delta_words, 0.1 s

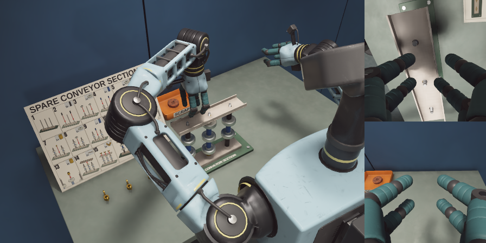R 280 649 1034, -47 44 77, 85 1 52, 30, tips 19 -23 131, 19 23 131, -19 24 131, -19 -23 131. L 11 684 802, 1 100 0, -34 0 94, 36, tips 19 32 131, 19 -20 131, -19 -20 131, -19 20 131. Base. Camera 941, -2 68 74, 100 4 0

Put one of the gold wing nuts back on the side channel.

R left 1 near 1 tipaway 0 close 1t500500500i500500500m500500500r500500500 L left 62 down 1 near 22 tipnear 1 cw 15 close 19t500490500i500505500m500504500r500496500 B500500500
